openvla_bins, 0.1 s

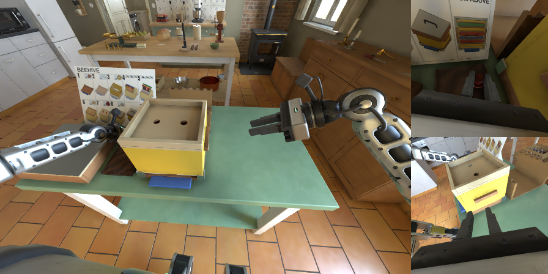R 143 -28 399, -79 18 58, 32 -69 65, 28. L -317 -19 671, 34 -3 94, 90 32 -31, 21. Base. Head 9 46. Camera 514, 0 -69 -72

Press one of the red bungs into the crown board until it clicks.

128 128 128 128 128 128 65 128 118 115 128 128 128 1 128 128 128 128 128
